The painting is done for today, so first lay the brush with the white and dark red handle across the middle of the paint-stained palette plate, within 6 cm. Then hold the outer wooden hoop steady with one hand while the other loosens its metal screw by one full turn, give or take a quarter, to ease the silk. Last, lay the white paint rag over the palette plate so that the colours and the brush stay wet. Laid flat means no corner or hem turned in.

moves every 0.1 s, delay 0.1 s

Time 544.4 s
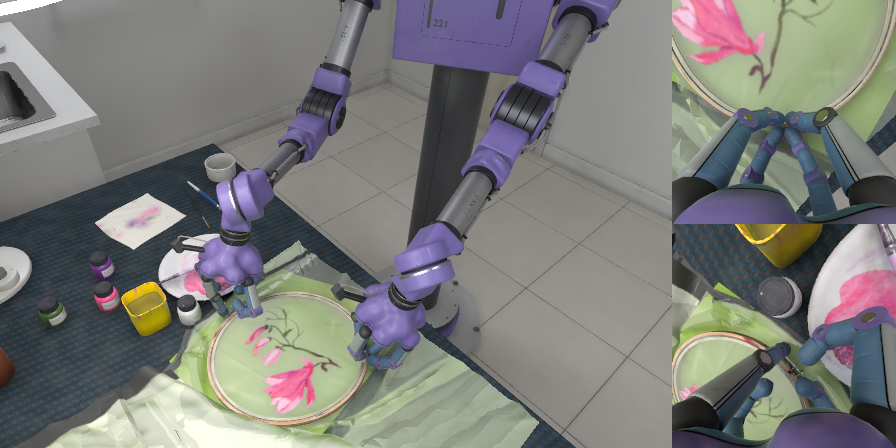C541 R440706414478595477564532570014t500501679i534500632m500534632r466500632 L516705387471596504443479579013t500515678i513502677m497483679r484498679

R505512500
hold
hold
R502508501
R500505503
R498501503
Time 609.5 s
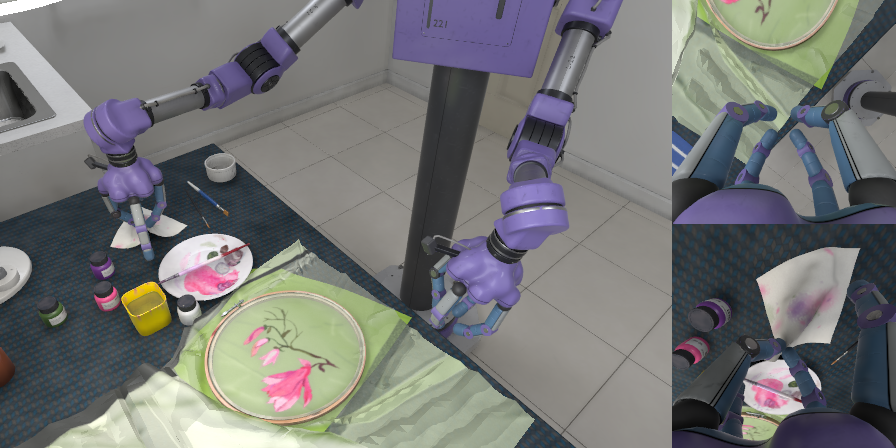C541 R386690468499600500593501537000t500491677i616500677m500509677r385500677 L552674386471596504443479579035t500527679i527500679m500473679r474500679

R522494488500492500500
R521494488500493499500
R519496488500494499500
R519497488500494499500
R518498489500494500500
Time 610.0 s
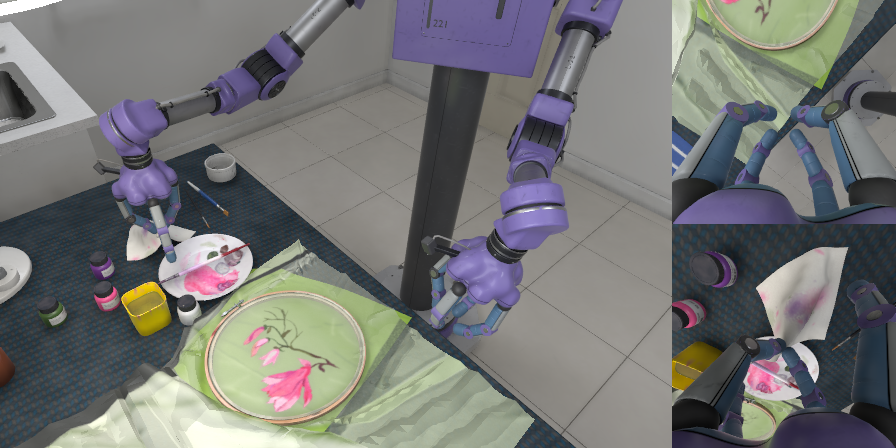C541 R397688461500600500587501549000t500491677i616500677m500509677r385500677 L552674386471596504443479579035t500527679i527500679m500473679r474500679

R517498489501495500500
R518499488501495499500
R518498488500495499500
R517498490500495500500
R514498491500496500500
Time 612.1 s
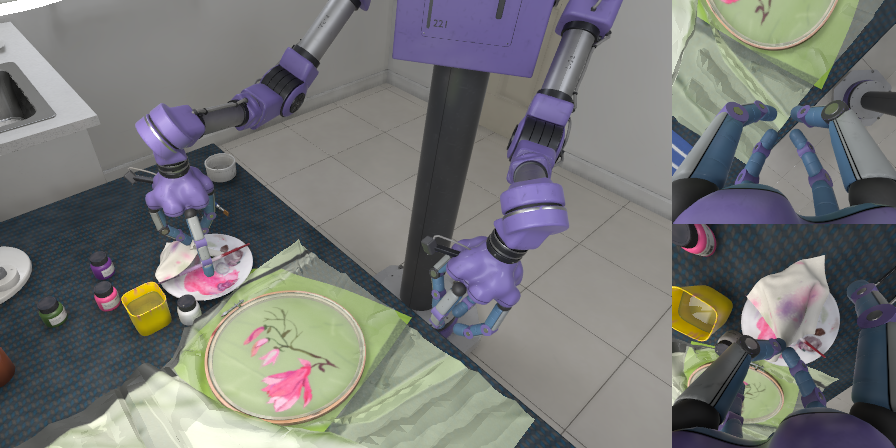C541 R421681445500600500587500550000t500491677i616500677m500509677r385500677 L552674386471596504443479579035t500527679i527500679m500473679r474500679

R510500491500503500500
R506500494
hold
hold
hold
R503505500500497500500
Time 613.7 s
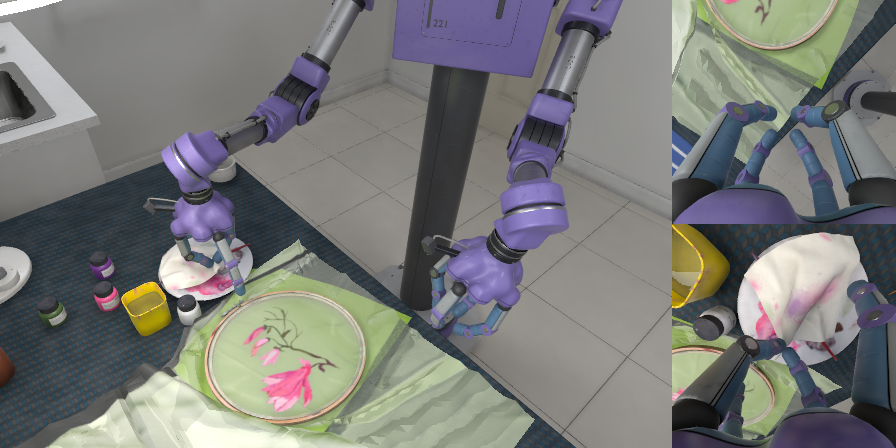C541 R431693439500600500576500565000t500491677i616500677m500509677r385500677 L552674386471596504443479579035t500527679i527500679m500473679r474500679

R506510495500497500500
R506510495499496500500
R505511496499496500500
R505511495500497500500
R505509495500497500500
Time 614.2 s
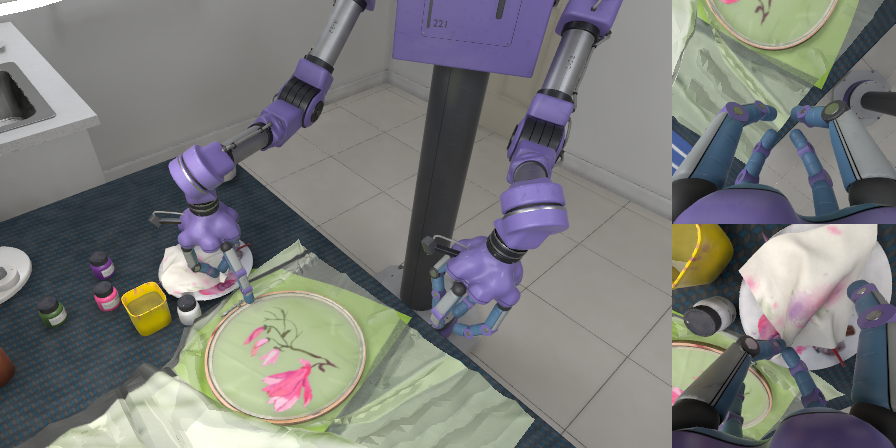C541 R434699437500600500571500570000t500491677i616500677m500509677r385500677 L552674386471596504443479579035t500527679i527500679m500473679r474500679

R504505497
R501502500
hold
hold
hold
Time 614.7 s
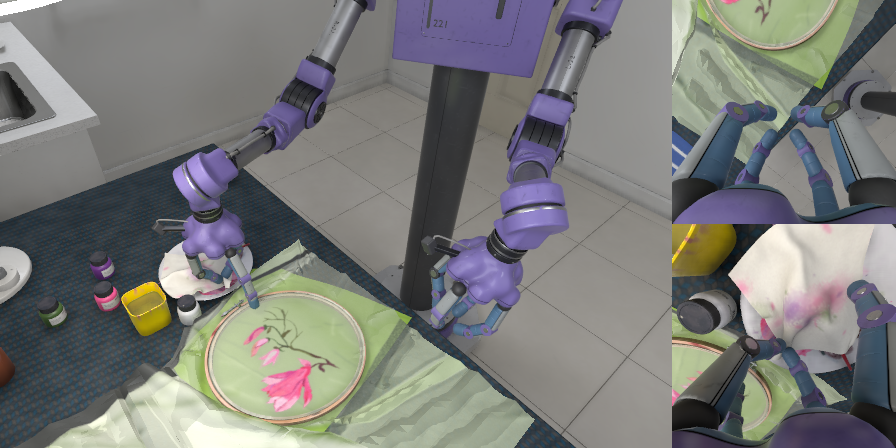C541 R436701435500600500569500572000t500491677i616500677m500509677r385500677 L552674386471596504443479579035t500527679i527500679m500473679r474500679

hold
R501493500
R501486500
R501483500
R502483500
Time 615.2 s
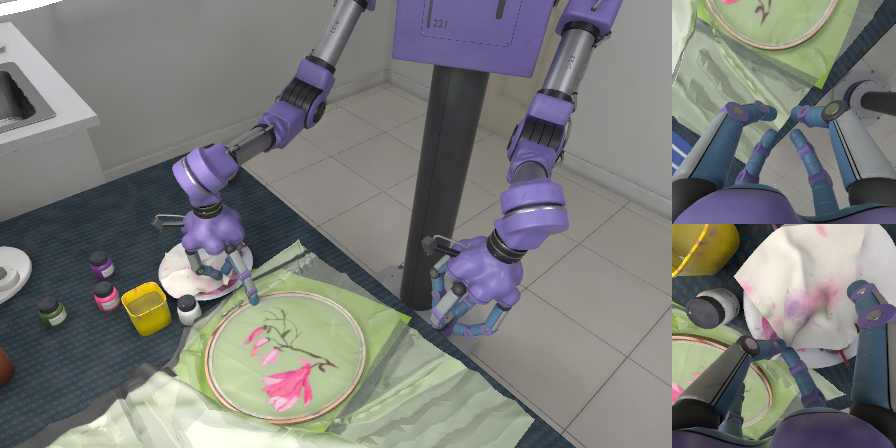C541 R436698435500600500569500572000t500491677i616500677m500509677r385500677 L552674386471596504443479579035t500527679i527500679m500473679r474500679

R502484500
R502485500
R501491500
hold
hold
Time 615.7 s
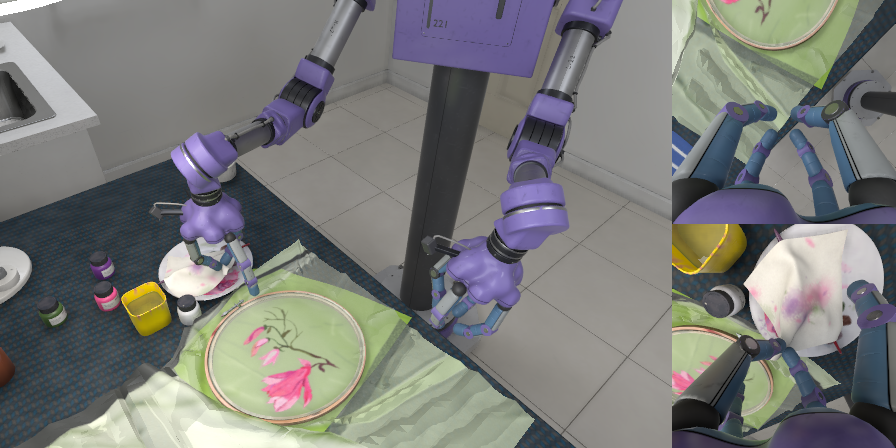C541 R437691435500600500570500572000t500491677i616500677m500509677r385500677 L552674386471596504443479579035t500527679i527500679m500473679r474500679

hold
hold
R498494501
R496487501
R495483501
R495484500
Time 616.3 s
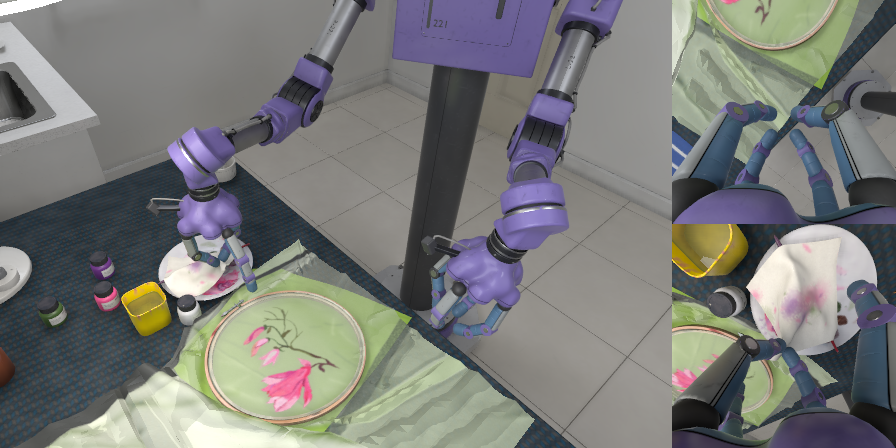C541 R436687436500600500570500572000t500491677i616500677m500509677r385500677 L552674386471596504443479579035t500527679i527500679m500473679r474500679

R495485500
R496486500
R497491501
hold
hold
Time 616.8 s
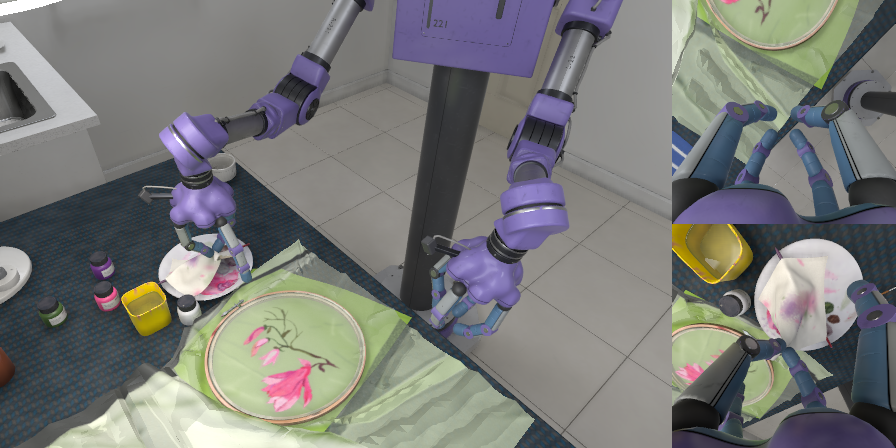C541 R434681436500600500570500572000t500491677i616500677m500509677r385500677 L552674386471596504443479579035t500527679i527500679m500473679r474500679

hold
hold
R501494502
R501488506
R500489511
R499495514
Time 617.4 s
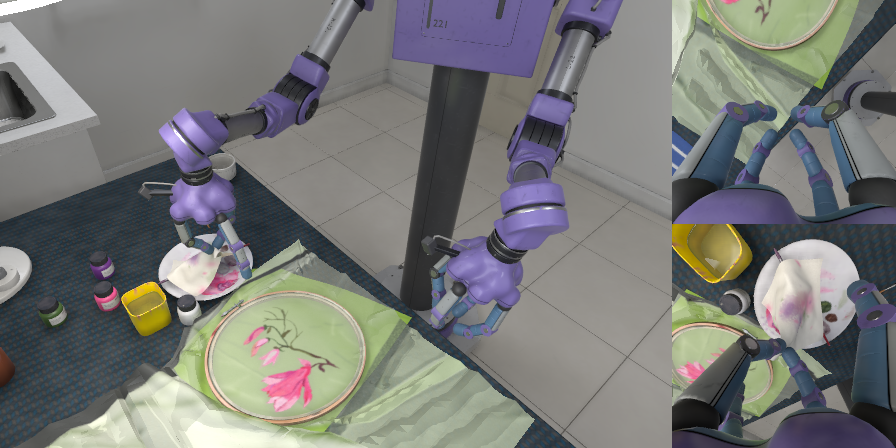C541 R434678437500600500570500572000t500491677i616500677m500509677r385500677 L552674386471596504443479579035t500527679i527500679m500473679r474500679

R499500515
R499504515
R501508511
R502510506
R501507503
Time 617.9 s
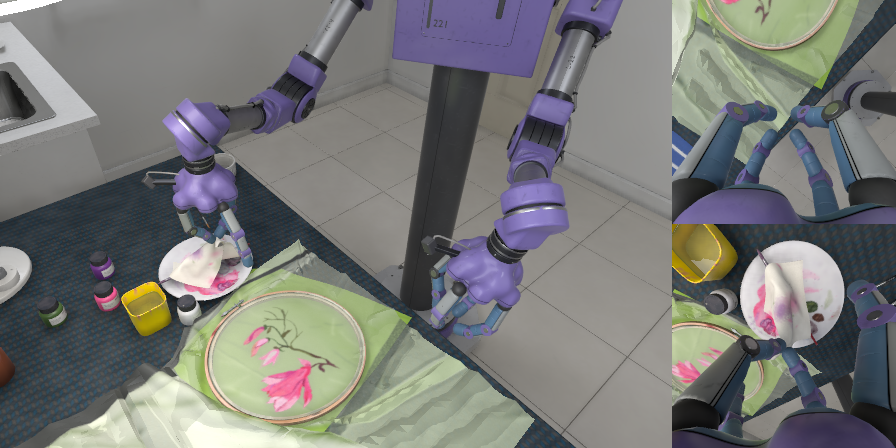C541 R434679444500600500569500572000t500491677i616500677m500509677r385500677 L552674386471596504443479579035t500527679i527500679m500473679r474500679

hold
R500500500
hold
hold
hold
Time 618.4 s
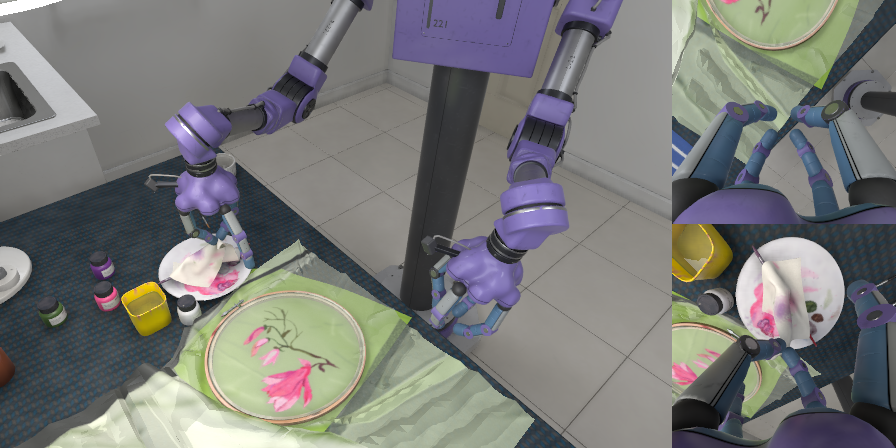C541 R434680445500600500570500572000t500491677i616500677m500509677r385500677 L552674386471596504443479579035t500527679i527500679m500473679r474500679

R497492501499500501500
R493483501498499502500
R489476501497499502500
R489475501497499501500
R488474502497499501500
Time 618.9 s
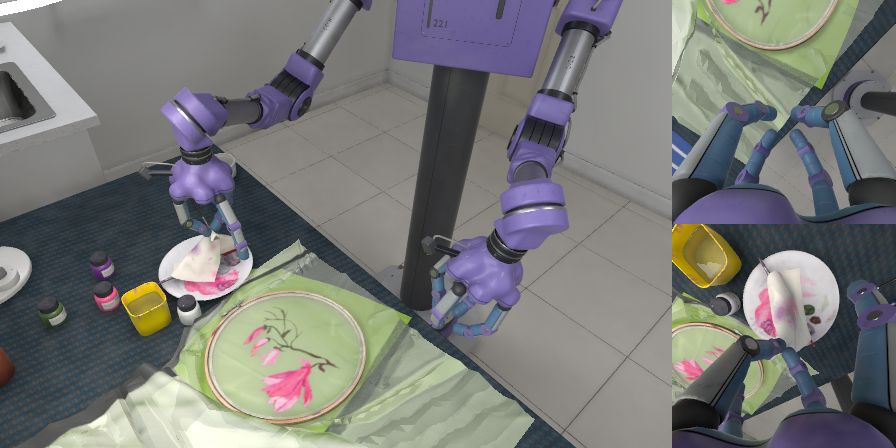C541 R431673445498600496569504572000t500491677i616500677m500509677r385500677 L552674386471596504443479579035t500527679i527500679m500473679r474500679

R488474501497499502500
R488474501497499502500
R487475503498499501500
R485476505498498501500
R482476507498498502500
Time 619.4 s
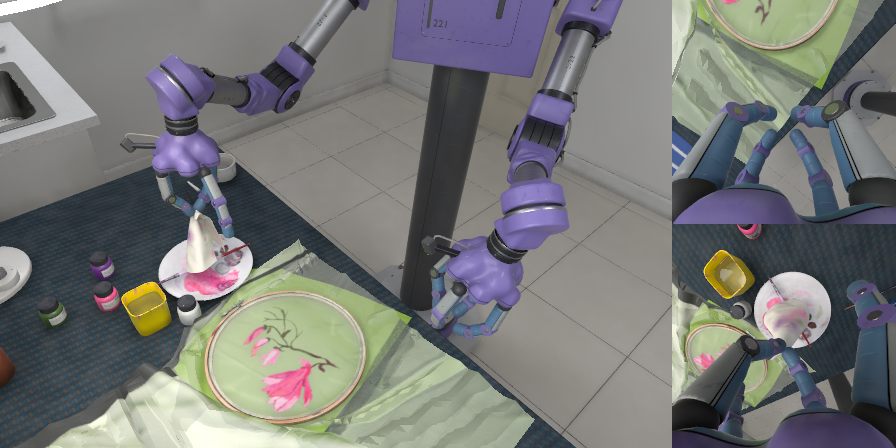C541 R424659446495600491567510574000t500491677i616500677m500509677r385500677 L552674386471596504443479579035t500527679i527500679m500473679r474500679

R479477510498497501500
R477479513499497501500
R475484516500497500500
R473488519501497500500
R472495521503498499500
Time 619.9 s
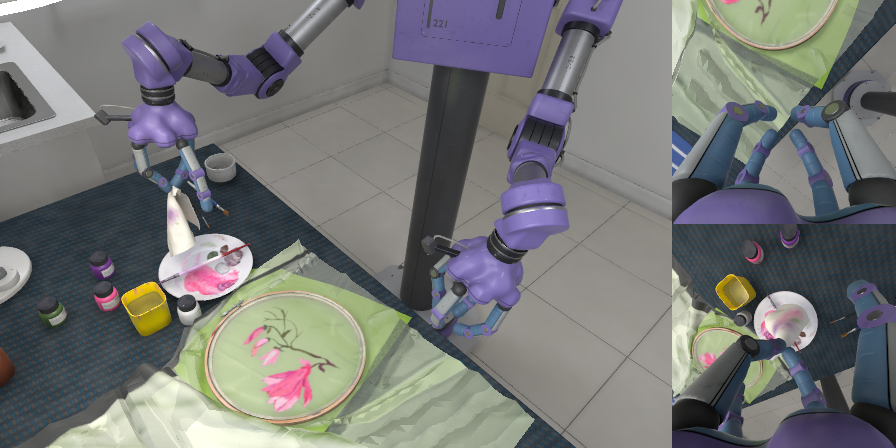C541 R412649453494599489563512577000t500491677i616500677m500509677r385500677 L552674386471596504443479579035t500527679i527500679m500473679r474500679

R472500521504499498500
R473502521504499498500 L500500499
R473502521504498498500
R473502521504498498500
R474503520504498499500
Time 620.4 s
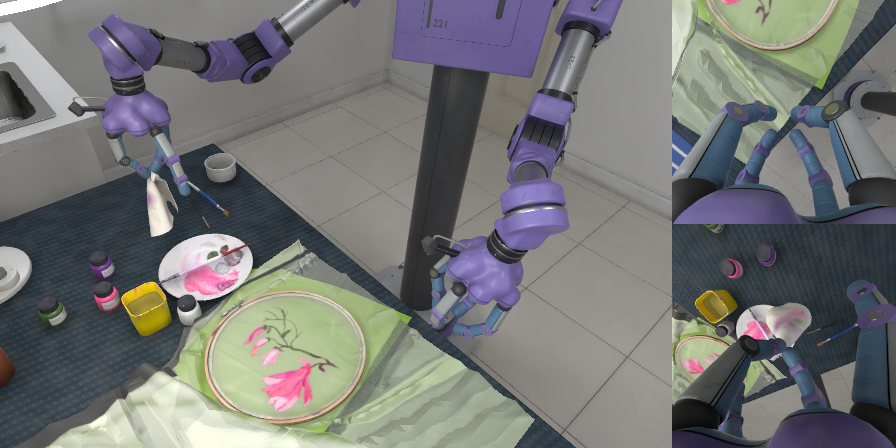C541 R398649465498600496560505580000t500491677i616500677m500509677r385500677 L552674386471596504443479579035t500527679i527500679m500473679r474500679

R479502517503499499500
R485501512502499499500
R492501506
hold
R500500500
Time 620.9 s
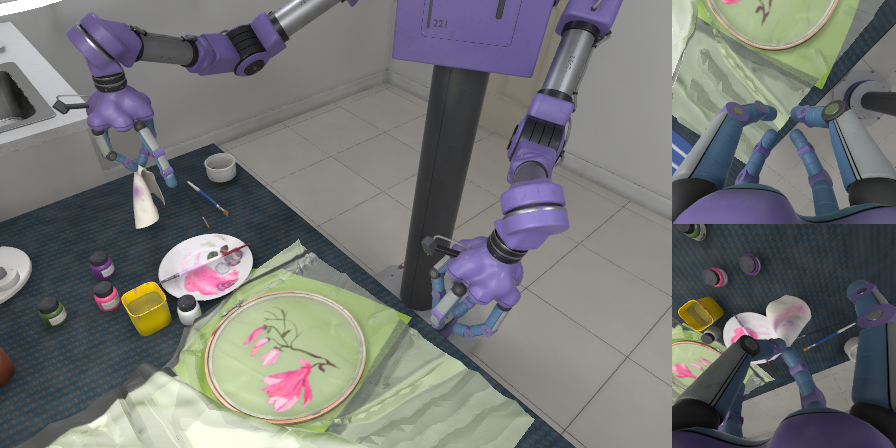C541 R390650472500600500559500581000t500491677i616500677m500509677r385500677 L552674386471596504443479579035t500527679i527500679m500473679r474500679

hold
hold
hold
hold
hold
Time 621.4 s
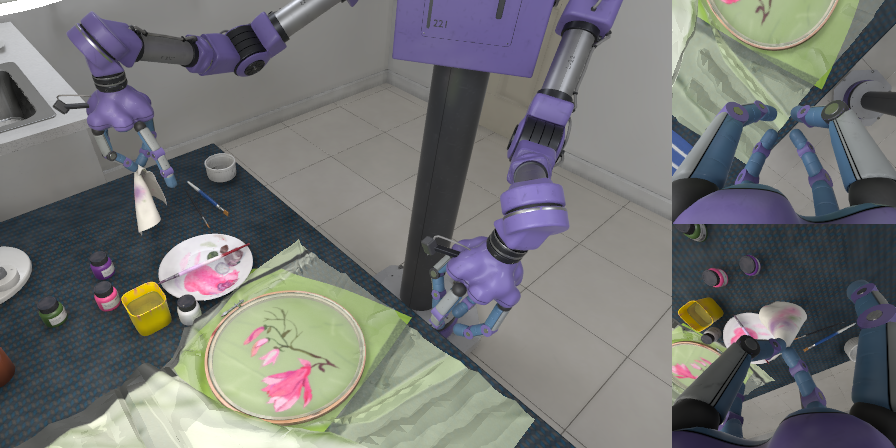C541 R390649472500600500559500581000t500491677i616500677m500509677r385500677 L552674386471596504443479579035t500527679i527500679m500473679r474500679

hold
hold
hold
hold
hold
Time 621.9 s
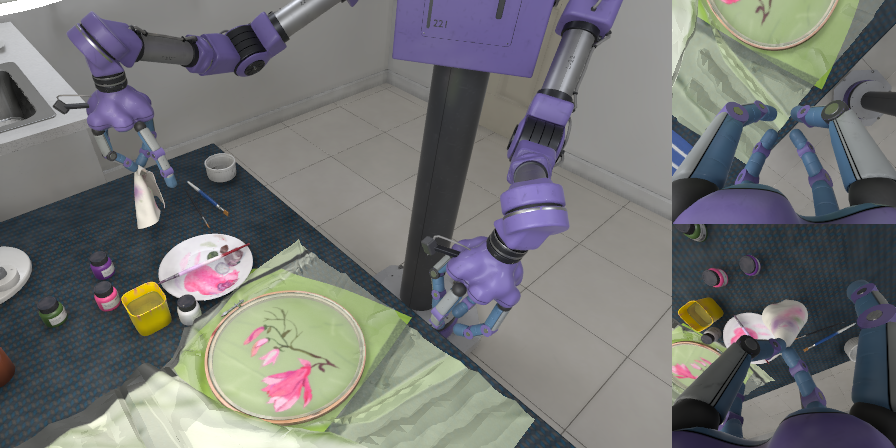C541 R390649472500600500559500581000t500491677i616500677m500509677r385500677 L552674386471596504443479579035t500527679i527500679m500473679r474500679

hold
hold
hold
hold
hold
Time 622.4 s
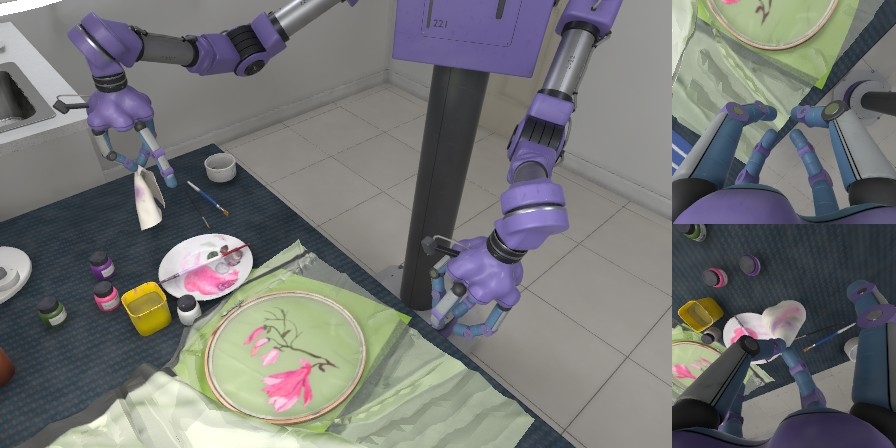C541 R390649472500600500559500581000t500491677i616500677m500509677r385500677 L552674386471596504443479579035t500527679i527500679m500473679r474500679

hold
hold
hold
hold
hold
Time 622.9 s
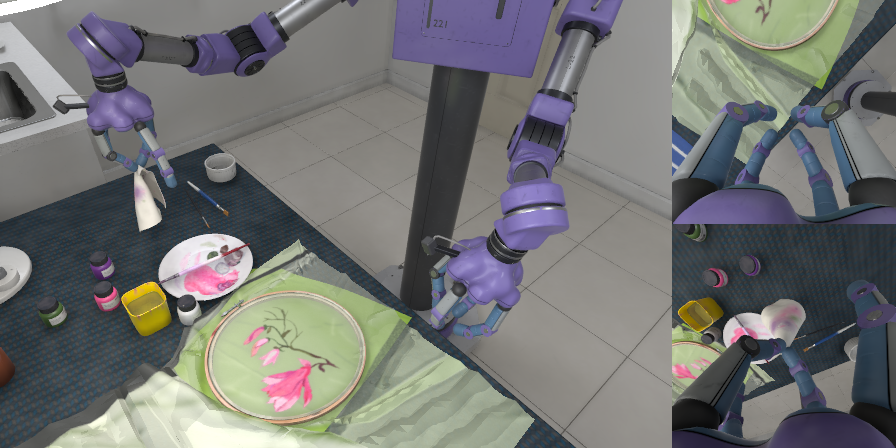C541 R390649472500600500559500581000t500491677i616500677m500509677r385500677 L552674386471596504443479579035t500527679i527500679m500473679r474500679

hold
hold
hold
hold
hold
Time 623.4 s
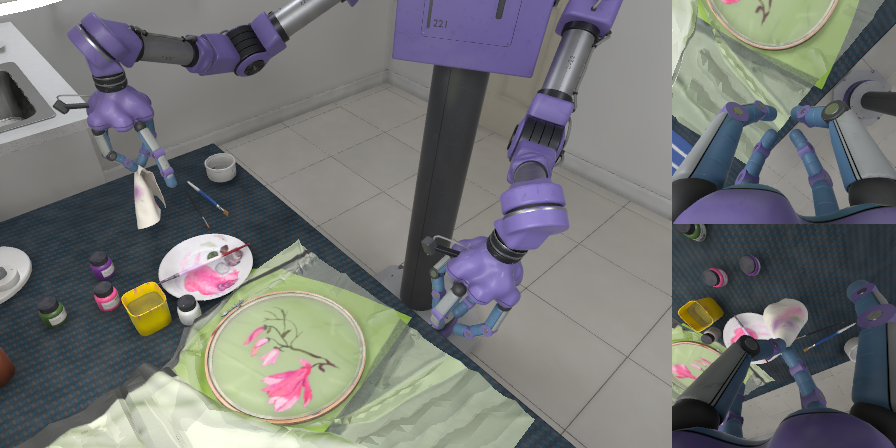C541 R390649472500600500559500581000t500491677i616500677m500509677r385500677 L552674386471596504443479579035t500527679i527500679m500473679r474500679

hold
hold
hold
hold
hold
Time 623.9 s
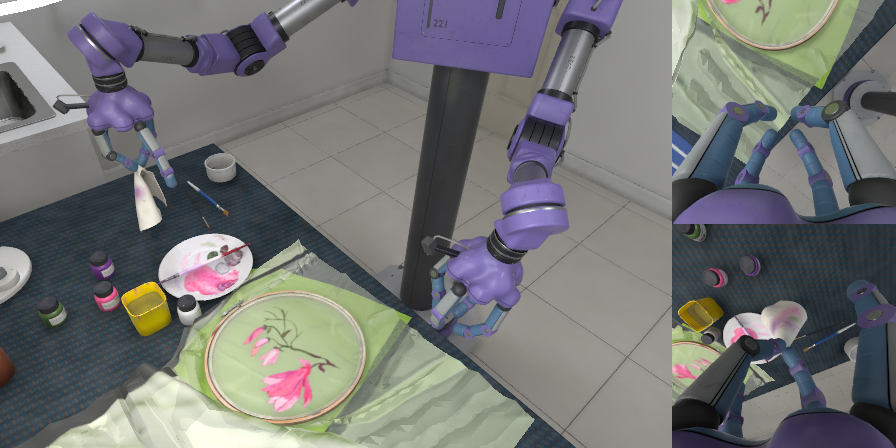C541 R390649472500600500559500581000t500491677i616500677m500509677r385500677 L552674386471596504443479579035t500527679i527500679m500473679r474500679

hold
hold
hold
hold
hold
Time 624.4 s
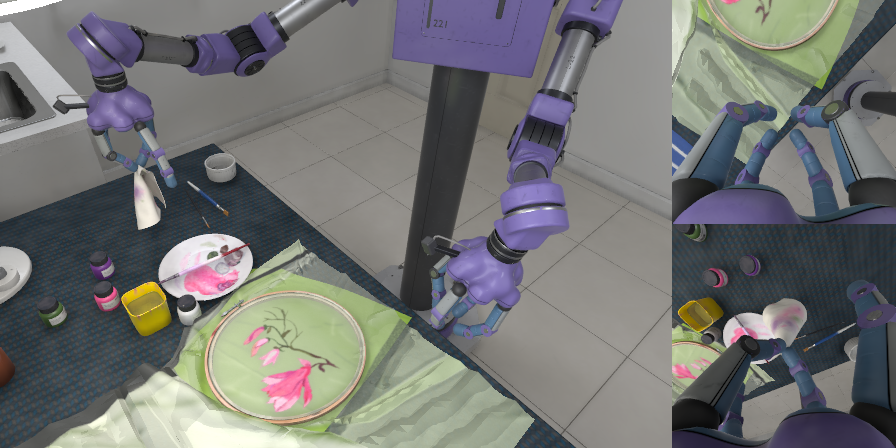C541 R390649472500600500559500581000t500491677i616500677m500509677r385500677 L552674386471596504443479579035t500527679i527500679m500473679r474500679

hold
hold
hold
R492501504
R482502508
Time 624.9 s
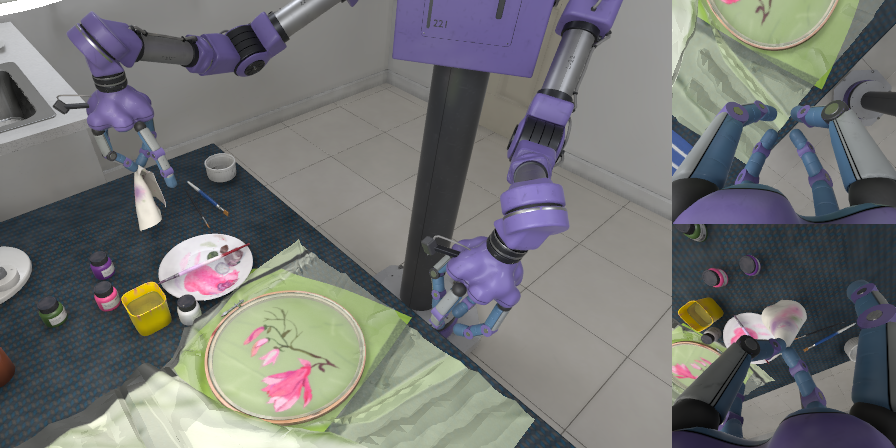C541 R389650472500600500559500581000t500491677i616500677m500509677r385500677 L552674386471596504443479579035t500527679i527500679m500473679r474500679

R474503511500499500500
R471504512
R470504514500498500500
R470504514
R475507511500499501500
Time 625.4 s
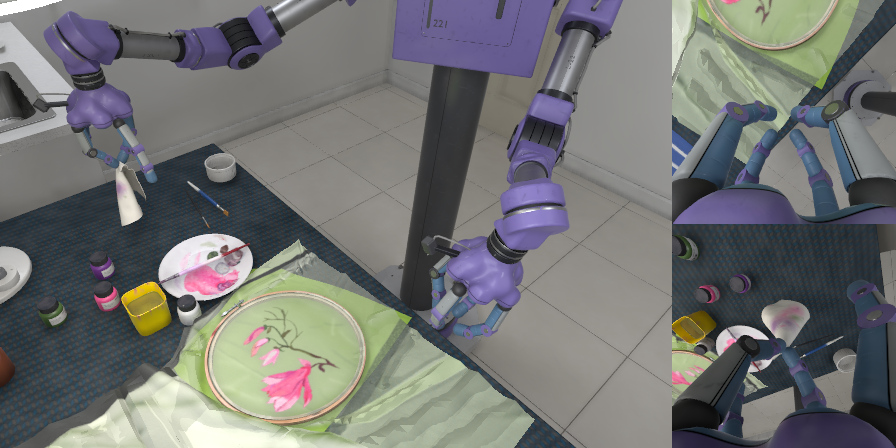C541 R375651478501600500557499582000t500491677i616500677m500509677r385500677 L552674386471596504443479579035t500527679i527500679m500473679r474500679

R482510506
R495512500500499501500
R507513494
R514513491
R515514491
